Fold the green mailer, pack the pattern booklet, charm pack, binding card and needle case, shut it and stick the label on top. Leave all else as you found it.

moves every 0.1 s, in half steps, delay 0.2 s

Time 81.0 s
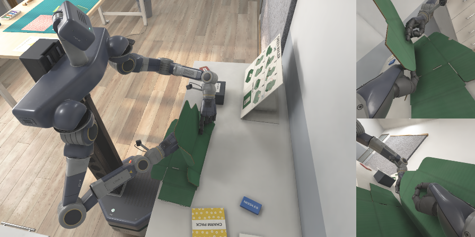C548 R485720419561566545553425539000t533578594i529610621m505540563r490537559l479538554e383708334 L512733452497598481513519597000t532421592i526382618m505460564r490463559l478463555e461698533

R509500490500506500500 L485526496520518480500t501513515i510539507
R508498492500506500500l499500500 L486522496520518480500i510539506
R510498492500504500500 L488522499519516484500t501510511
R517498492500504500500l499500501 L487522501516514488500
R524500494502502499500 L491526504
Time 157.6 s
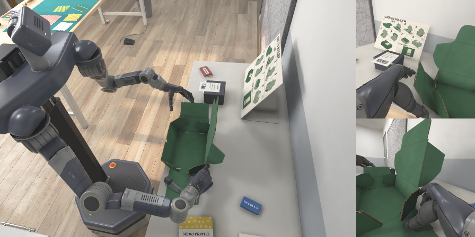C548 R501732384499571570581459543046t521507625i515593625m506544574r490540566l478540559e407700343 L484717472530565430406508467096t515512623i521396625m504394625r487393622l472397603e376717526

Rt478482494
Rt478485495
Rt477482494
Rt477485495i501498500
Rt477483495
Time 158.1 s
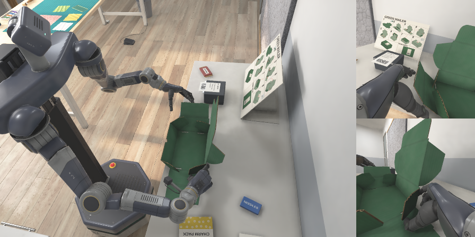C548 R500733384499571570581460543046t521508623i514594625m506544574r490540566l478540559e406701343 L484717472530565430406508467096t515512623i521396625m504394625r487393622l472397603e376717526

Rt477485496
Rt477482496i501498501
Rt477485496
Rt476484495
Rt477484495
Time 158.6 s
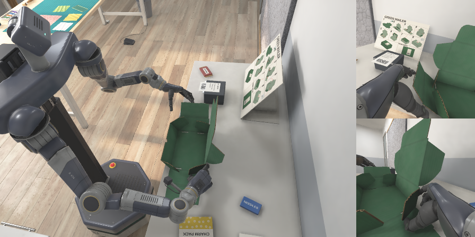C548 R500733384498571570581460543046t521507623i515593625m506544574r490540566l478540559e406701343 L484717472530565430406508467096t515512623i521396625m504394625r487393622l472397603e376717526

Rt476484495
Rt477483495
Rt476485495
Rt477483495
Rt476485495
Rt477483496
Rt476485496
Rt477483496i500497500
Rt476485495
Rt478483495
Rt476484495i501498500
Rt478483496
Rt477485496
Rt478483496i501499501
Rt477485496
Rt478483496
Rt477484495
Rt478484496
Rt477484495i500498500
Rt478483496
Rt477485496
Rt479483496
Rt477484495
Rt479483496
Rt478483495
Rt479483496
Rt478483496
Rt480484496
Rt478483496i501499500
Rt480485496
Rt478483496
Rt480484496
Rt478483496
Rt480484497
Rt479483496
Rt480483496
Rt479483496i500499501
Rt481483496
Rt479483496
Rt481483496
Rt479483496i500498500
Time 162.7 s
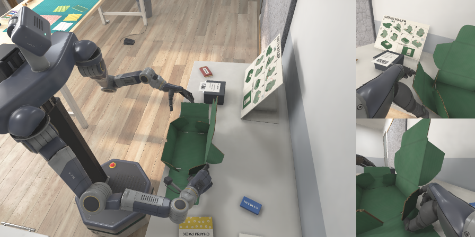C548 R501733384499571570581460543046t521507623i515593626m506544574r490540566l478540559e406701343 L484717472530565430406508467096t515512623i521396625m504394625r487393622l472397603e376717526

Rt481483496
Rt480484496
Rt481482497
Rt480483496
Rt482484497
Rt480483496
Rt482483497
Rt480483496
Rt482482497
Rt480483496
Rt483484497
Rt481483496
Rt482482497
Rt481483496
Rt483482497i501498500
Rt481483496
Rt483484497
Rt481483497
Rt483483497i500499500
Rt481483497
Rt483483497
Rt481483496
Rt482483496
Rt483483497i501500500
Rt483484497
Rt482482497
hold
Rt484482497i500499500
Rt483483497
Rt483482497i499500501
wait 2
Rt485482497i500499500
Rt484483497
hold
Rt484484497
Rt484483497
Rt486482498
Rt486483498i501499500
Rt485483497
Rt484482497
hold
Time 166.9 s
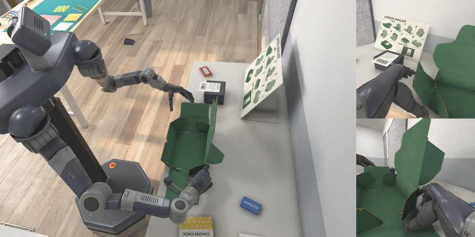C548 R501733383499572570581460543045t523508622i515593626m506544574r490540566l478540559e406701343 L484717472530565430406508467096t515512623i521396625m504394625r487393622l472397603e376717526

hold
Rt486481498
Rt486482498
Ri500500499
Rt486483497
hold
Ri500501500
hold
Ri500500501
Rt487482498
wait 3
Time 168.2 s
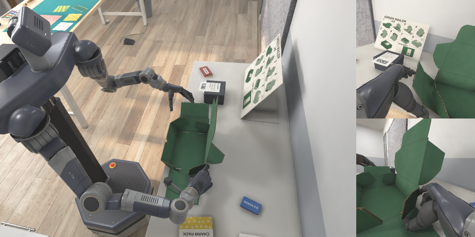C548 R501733383499572570581459543045t523508622i515593625m506544574r490540566l478540559e406701343 L484717472530565430406508467096t515512623i521396625m504394625r487393622l472397603e376717526

Rt488482498
hold
Ri500499500
hold
hold
hold
Rt489482498
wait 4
Rt489482498
hold
Rt490482498
hold
hold
Rt488481498
Rt489481498
Rt490482498
hold
Rt489482498
Rt490481498
Rt490482498
Rt492482498
Rt490481498
Rt491482498
Rt492482498
Rt491481498
Rt492482498
R492516498t490481498
Rt491482498
hold
hold
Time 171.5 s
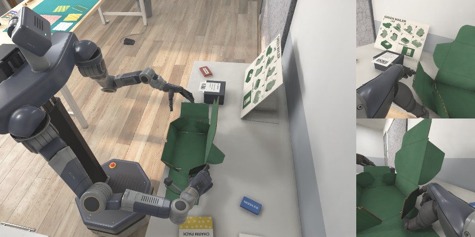C548 R501734383499572570581459543045t524508622i515593625m506544574r490540566l478540559e407700343 L484717472530565430406508467096t515512623i521396625m504394625r487393622l472397603e376717526

Rt490481498 L499500498
R492518500500494500500t491482498 L493510486501498502500
R492518500500490500500 L490518477501496504500e499514481
Rt492482498 L492512483e501508488
Rt493481498 Le501502496
R492516500
Rt491482498
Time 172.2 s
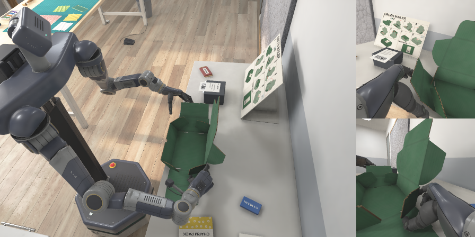C548 R501734383496571570579460546045t525508622i515593625m506544574r490540566l478540559e409699344 L483719469530566431407506465096t515512623i521396625m504394625r487393622l472397603e376719523

R498500499500500500500
Rt489481498
Rt490484498
Rt491489498
R495508497t494488498
Rt492489498
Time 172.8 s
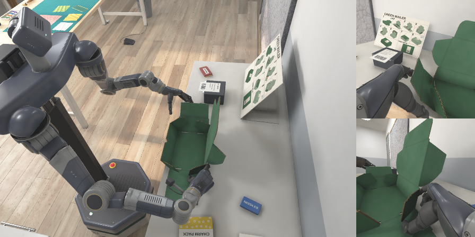C548 R501733384495571570579460546053t523500622i515593625m506544574r490540566l478540559e409698344 L482719469530566431406506465096t515512623i521396625m504394625r487393622l472397603e376719523

Rt494489499
Rt491490498
Rt490490498 L499500498
R492518498499494498500 L495510488501498502500e504500501
R490526499499490496500t489490498 L492520477505494505500e508498502
R491528502499488496500t487486498 L491522473504494507500e510498503
R491526504499488498500t487488498 L489524470505494505500e510500503
R491526504499488498500t484486498 L489524470503496505500e509500505
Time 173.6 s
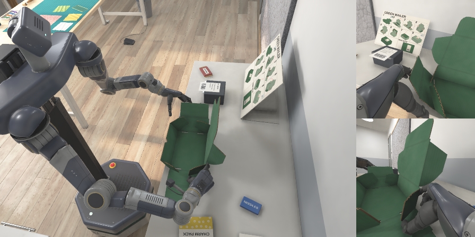C548 R501733383493571570577459549051t525502621i515593625m506544574r490540566l478540559e413695346 L481722466530568433407504463096t515512623i521396625m504394625r487393622l472397603e377719523

R492526506499488498500t483487498 L489520470501498502500e509498506
Rt483485498 L495510474498504493500e506486522
Rt481487498 L501498473494512484500e505476536
Rt482485498 L503490474493514480500e506478531
Rt479488498 L505488474495510480500i501498499e504488518
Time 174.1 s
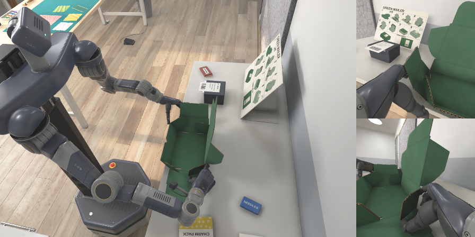C548 R501734384487571569573460555051t527503621i514593625m506544574r490540566l478540559e419691349 L479727458531568433407505463096t515512623i521396625m504394625r487393622l472397603e378716528

Rt480485498 L504494485497506487500e502494507
Rt477488498 L500498492499502496500i501497499e501498502
Rt478486497i501498500 Le502500501
Rt476489497 Li501495498
Rt476487497i501499501
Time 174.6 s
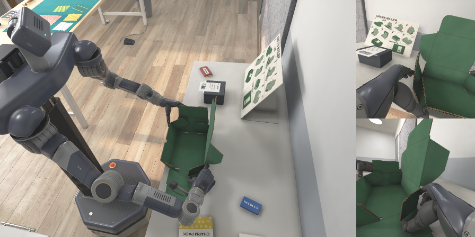C548 R501733384487571569573460555051t526503622i514593625m506544574r490540566l478540559e419690349 L480725454534562429406515468096t515512623i521396625m504394625r487393622l472397603e379714531

Rt474489497
Rt474487497
Rt473490496i502499500 L501498498
Rt473488496
Rt471490496
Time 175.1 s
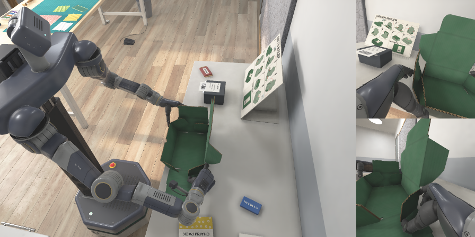C548 R501733384487571569574460555051t525502622i515593626m506544574r490540566l478540559e419690349 L480725454534562429406515468096t515512623i521395624m504394625r487393622l472397603e379714531

Rt471488496i501499500 Li501496498
Rt471490496
R492528500500498494500t469489495
Rt469491495
Rt467489495
Rt468491495
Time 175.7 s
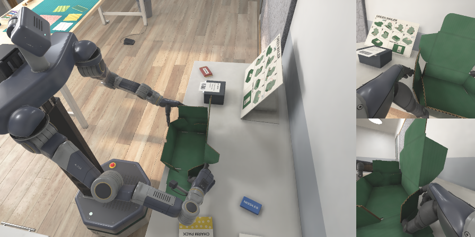C548 R500733384486571569574461555050t524503622i515592625m506544574r490540566l478540559e419690349 L480725454534562429406515468096t515512623i521395624m504394625r487393622l472397603e379715531

Rt467489495 Li501495498
R494528498t468491495i501500500
Rt467490494
Li500497498
Ri501500500
Ri501500500
Rt467491494i501500500
Rt467490494i500500501 Li500497498
Rt468491494
Rt469490494i500499500
Rt470491495
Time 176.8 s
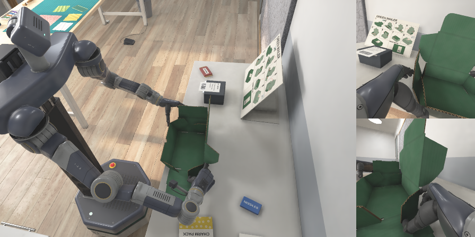C548 R500733384486571569574461555051t523503622i515594626m506544574r490540566l478540559e419690349 L480724454534562429406515468096t515512623i521394624m504394625r487393622l472397603e379714531

Rt468490494 Li501496498
Rt472491495
Rt474490495i501499500 Li501495497
Rt469492494
Rt472491495 Li501495497
Rt473490495
Rt474490495 Li501495497
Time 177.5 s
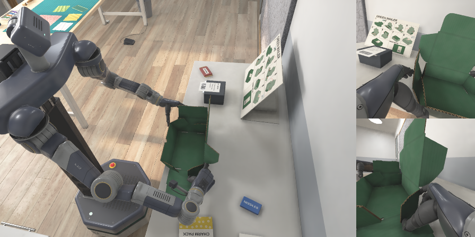C548 R500733384486571569574461555050t524504623i515593625m506544574r490540566l478540559e419690349 L480725454534562429406515468096t515512623i521393624m504394625r487393622l472397603e379715531

Rt475489496
Rt476489496
Rt477489496
Rt479488496
Rt480488497i500498501
Rt481488497
Rt483487497i500498500
Rt484487497
Rt485487497
Rt486487497
Rt485487497i500501500
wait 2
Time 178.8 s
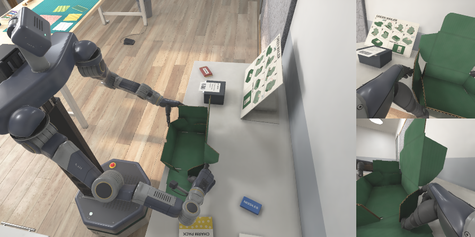C548 R501733384487571569573460555049t528504623i515592625m506544574r490540566l478540559e419690350 L480725454534562429406515468096t515512623i521392623m504394625r487393622l472397603e379715531

hold
Rt483486497
Rt485487498
Rt484487498
hold
Rt483487498 Lt500494502i500500499m500503500r501503500l500502501
Rt485487498 L502498494499502496500t500484501i500511501m500511500r501511500l500509504
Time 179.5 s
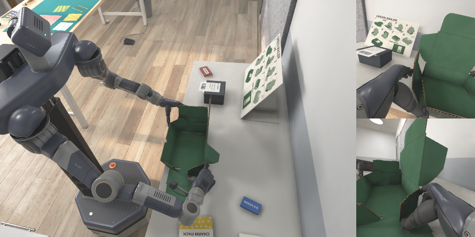C548 R501733384487571569573460556049t528504622i515593625m506544574r490540566l478540559e419690350 L480725454534562429406515468096t515512623i521392623m504394625r487393622l472397603e379714531

L504494486498506491500t500484501i500513502m500512500r500512500l500510505e507496506
L505492483499508489500t501501500i500512501m500512500r500512500l500505502e511492511
L507494483499508487500i500507500m500505500r500505500l500502501e512494509
L505494483499508487500i500507500m500504500r500504500
L502494484499506489500t500496501i500503501m500501500
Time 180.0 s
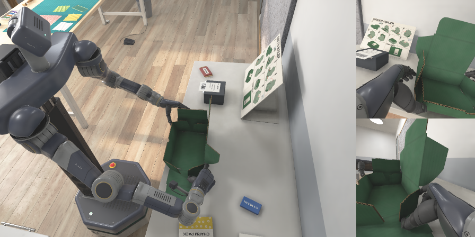C548 R501733384487571569573460556049t528504623i515593625m506544574r490540566l478540559e419690350 L481723451535558427406522473084t515506625i521405625m504409625r488408622l473409608e381713532

L504494486500506492500t500476502i500510501m500505500
L503494488500506492500t501459499i500518500m500509499r500503500l500502501
L503496488500504492500t502455496i500522500m500511499
L503496488500504492500t502468495i500515499m500507499
Rt484486497 L504496485501508490500t503469489i500527495m500518498r500509500l500509500
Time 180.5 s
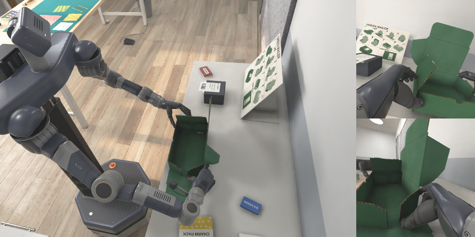C548 R501733384487571569573460556049t528504623i515593625m506544574r490540566l478540559e419690350 L482722448536555425407530478052t515484626i520417626m504416625r488411622l473410609e382714532

L505496483501510490500t503481493i501525496m500515499r500517500l500517500
L503498480500510492500t502492496i502521498m500509500r500518500l500517499
L502498476502512494500t501497498i502517498m500499501r500512500
Rt483487497 L501500471503516497500t500498499i502514499
Rt485487498i502500501 L502502469504518499500i502513499m500497501
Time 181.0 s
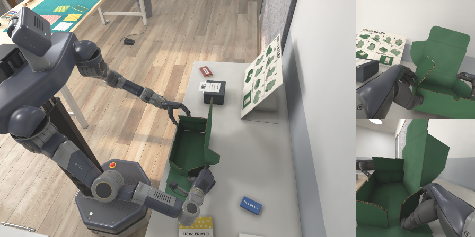C548 R501733384487571569574460555049t527504622i514593625m506544574r490540566l478540559e419690349 L484720447537553423409538483041t516481624i518417626m504433624r488431622l473429609e384713532

Rt485487498i503500501 L501504465506520500500t499498500i503511500
L500504463508522500500t499499500
Ri504499500 L497504464506520502500t499500500i504511500m500499501
L493504465501514502500t499501500i504510500
Lm500499500
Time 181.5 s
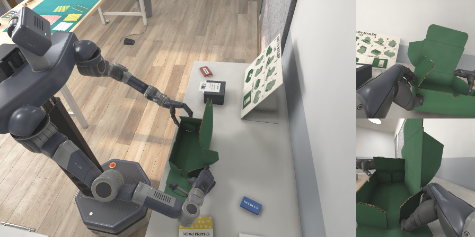C548 R501733383487571569574461554052t527501622i513593626m506544574r490540566l478540559e419690349 L486720446530556423409540494043t516482624i517417625m504430625r488432622l473430609e393706539

Rt484489498i505500500 Lt500501500m500499500
Rt484489498
Rt484490498 Lt500501500
Rt484489498 Lt500511500i504494500m500485500r500485501l499491502
Ri505499501 Lm500481500r500478500l500478500
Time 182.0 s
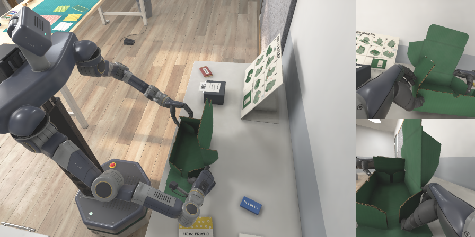C548 R501733383487571569574461554051t527502622i514593625m506544574r490540566l478540559e419690349 L486719446530555422409540493045t515483624i517417625m504429625r488432622l473430609e393706539

Rt484490498 Lt500501500i504504501m500492500r500490499l500483500
Rt484488498 Lt500503500i503501501m501495500r500492499l501491498
Rt484489497 L495508474t500504500i503500502m501496500r500495500l500497499
Ri506498500 Li504500501r500494500
Li505500502m500497500
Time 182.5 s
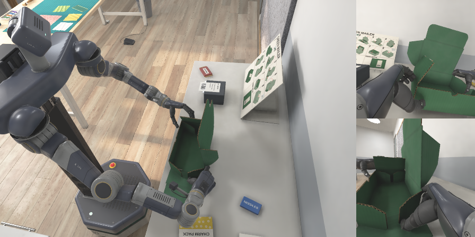C548 R501733382487571569575461554052t527501623i514593625m506544574r490540566l478540559e419690349 L486720445530555422409540494065t515493624i516411624m504413625r488413622l473410609e393706539

Rt484489498 Li506501501
Ri506498501
L496506476i507503501
L500506484505502503500i508503501
L505504491509496505500i508504502
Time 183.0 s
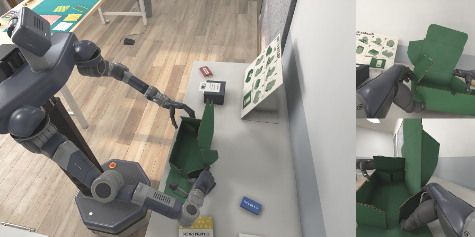C548 R501733382487571569575461554052t527501622i515593625m506544574r490540566l478540559e419690349 L486720444529555422409540494071t515496624i517409625m504411625r488410622l472408608e393706539

Rt485490498 Li508503501
Ri505498501 Li507501501
hold
R498500499500500500500 L499500498500500500500i504499500
Li504499500
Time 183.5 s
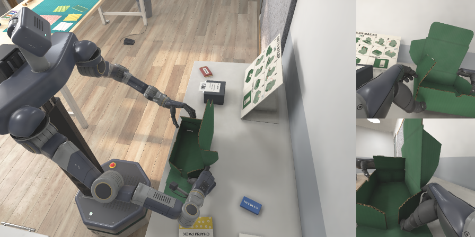C548 R501733382488571569575461554052t528501622i516593625m506544574r490540566l478540559e419690349 L487720446532558425408539491069t515496624i524413626m504411625r488410622l472408608e392708537

R498502499t486492498
Rt487494498i501500500 Li500499500
Ri501501500 Li499499500
R490512506500496492500 L501504498503494503500i498499499
R484524512501494490500i501502500 L507512498507484506500i497499499
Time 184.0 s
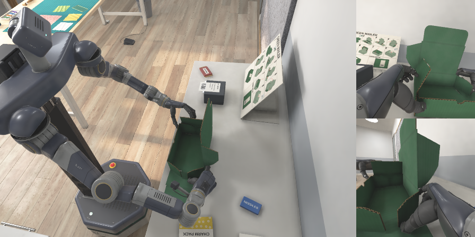C548 R502733382486571569576463553056t525496622i518591626m506544574r490540566l478540559e419690349 L487720445532558425408539491070t515496624i527412626m504411625r488410622l472408608e392708537

R483530516499492489500 L511518499508476508500i497499500
R486530513i500502499 L510520501508474508500t500498501i496500500
R489528511500498492500 L511518507505474512500i496501500
Ri499501499 L511512513504476516500t499496501
Rt485492498 L510506515503478519500t499494500i499500500
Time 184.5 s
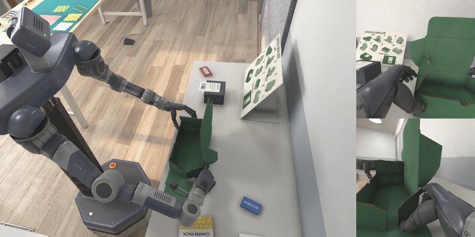C548 R501733383486571569574461555054t527499622i517593626m506544574r490540566l478540559e420689350 L489723446540564435409534476074t516499624i522410625m504411625r488410622l472408608e389717526

Rt485491498 L507504519502478523500
Rt485491498 L506502518500478523500t499494500i501500500
L504500516501478521500t500494500
Ri500499500 L501498513503478513500e521508477
Rt484490498 L495496509505478503500e509508475
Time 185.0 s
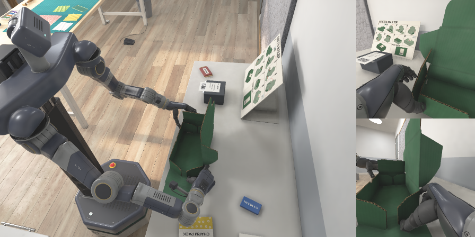C548 R500733383486571569574461555054t528500622i515594625m506544574r490540566l478540559e419690349 L490725450539573444411516458072t514497624i521411625m504411625r488410622l472408608e392723517

Ri500499501 L494494507510480494500
Rt484491498i501499501 L493492502514482487500
L492492500517482482500
Ri501498500 L492492500517482482500t502496501
Rt483491498 L492494500517482482500
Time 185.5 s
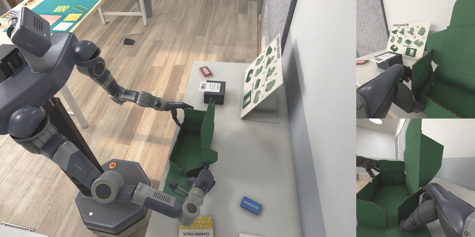C548 R501733383487571569573460555054t528500622i515594625m506544574r490540566l478540559e419690349 L489723452552576461422525443069t514495624i521411625m504411625r488410622l472408608e391726507

Rt484491498 L492494500517482482500
L492494500517482482500t502497500
L494496498517482482500
L496496501512486485500
L498498501t502497500
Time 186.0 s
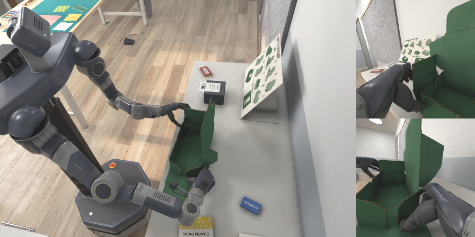C548 R500733383487571569573461555053t528500622i515593625m506544574r490540566l478540559e419690349 L487721453570570484438547437070t514495625i521411625m504411625r488410622l472408608e389728500

hold
hold
L502494499506512493500t503497500
L501488496509522488500
L501492496507528489500t503498500
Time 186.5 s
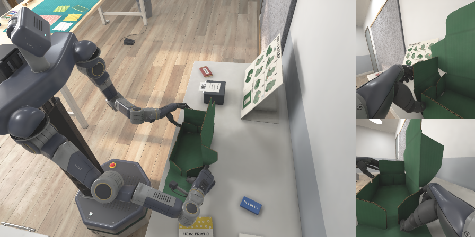C548 R500733383487571569573460555053t528500622i515593625m506544574r490540566l478540559e419690349 L487720452573567486440553440070t514495624i521411625m504411625r488410622l472408608e390728503

L504496493503532495500
Ri502498501 L506500493502534499500
L504500493502534499500
L505500491502532499500
L505500489502532499500t502500500
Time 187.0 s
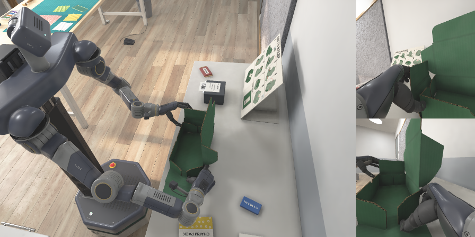C548 R501733384487571569573460555054t528500622i515593625m506544574r490540566l478540559e419690349 L488719450571564470430559459069t515494624i521410625m504411625r488410622l472408608e395720520

L504500486504532499500t502500501
L504502486504532501500t501501501
Ri501498500 L506502487503532503500
L504502485503532503500i500501501
L503504482505532505500e538446535
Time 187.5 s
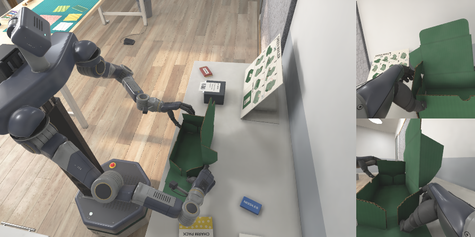C548 R501733384487571569574460555054t528499622i515593626m506544574r490540566l478540559e419690349 L488719446559565451421560485070t517495625i521410625m504411625r488410622l472408608e399709535

L503504480504532507500e548438531
L504504478506532510500t499500499i500502500e553432525
L502502476507530512500i501501500e561426518
L502502478507530512500e563418511
L501502480507530512500
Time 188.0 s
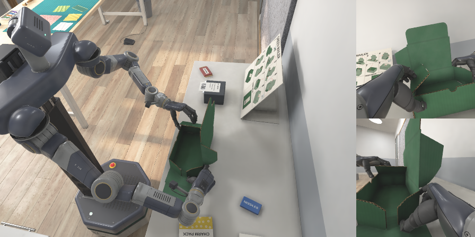C548 R501733384487571569574461555054t528499621i515593626m506544574r490540566l478540559e419690349 L488720441537571440417554512071t516496625i520410626m504410625r488410622l472408608e410693544

L501502482507530514500m501503501
L502502484507530514500
L502502486507530514500m501504500
Ri500499500 L501502488507528514500i500499500r500503501
L502502492504518509500m500500499
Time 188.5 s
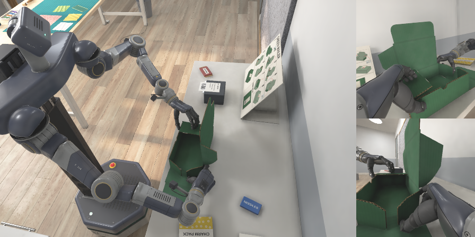C548 R501733384487571569573460555054t528499621i515593626m506544574r490540566l478540559e419690349 L488719437512577437418543538070t515496624i521411626m504410626r488408621l472408608e425671545

Lm500499500r500504501
hold
Ri501499500 Lr500504500
hold
hold
Lr499504500
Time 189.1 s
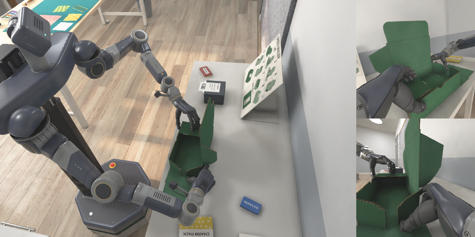C548 R501733384487571569573461555054t528499621i515593625m506544574r490540566l478540559e419690349 L488719436501579438421539548070t515496624i521410626m504411625r488409622l472408608e430662542

Le498510501
Lt499499501r499505500
L500504500e498512499
Lr500505500e496516501
L500506500504502501500
L501510496515508504500t500498500r500505500
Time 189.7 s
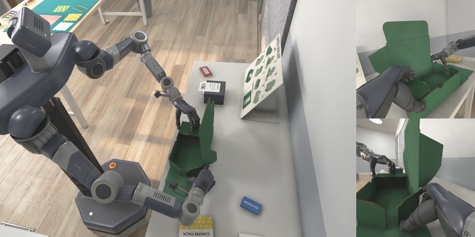C548 R501733384487571569573461555054t528499621i515593625m506544574r490540566l478540559e419691349 L488719436501579438421539548071t515497625i521410626m504411625r487410621l472408608e430663542

L503512490524512504500
L501512488526512505500
L501514490526514503500
L502518492527514501500t499498499
L502522494527512499500r500501501
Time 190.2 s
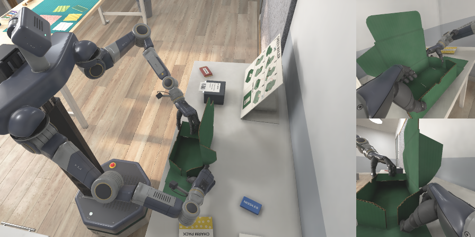C548 R501733384487571569573460555054t528499621i515593625m506544574r490540566l478540559e419691349 L488721434493589456426525563070t516496625i521410626m504411625r487413621l472408608e439647533

L499524496530510498500r500500501
L499520496523508498500t498498500r500499501
Ri501499501 L501510498513504499500
Lr499499500
Lt498498500
